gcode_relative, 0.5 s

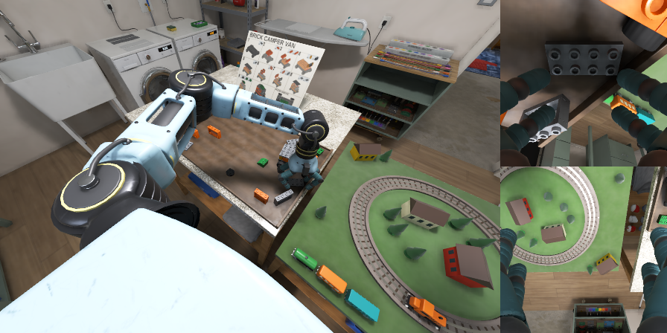R 545 -166 1301, 0 0 -100, 0 100 0, 112, tips 19 -66 131, 19 66 131, -19 66 131, -19 -66 131. L 440 119 912, -16 -12 -98, 60 -80 0, 51, tips 19 34 117, 19 -34 117, -19 -33 117, -19 33 116. Base. Head 40 53. Camera 111 48 1407, 46 39 -80, 64 -76 0

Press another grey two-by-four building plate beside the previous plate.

T2 G91 G1 X0.4 Y-0.5 Z-10.2 A0.3 B-0.3 C0.1 S51.4
